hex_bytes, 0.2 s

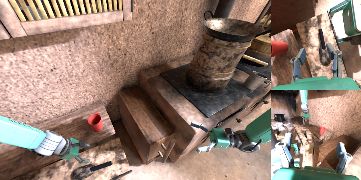R 272 560 266, -99 7 15, 16 12 98, 116. L -249 676 226, 41 91 12, 29 -1 -96, 62. Base. Camera 829, 0 70 71, 100 0 0

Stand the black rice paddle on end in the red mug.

8008008008008008000008368C9A308067867F5770800800800
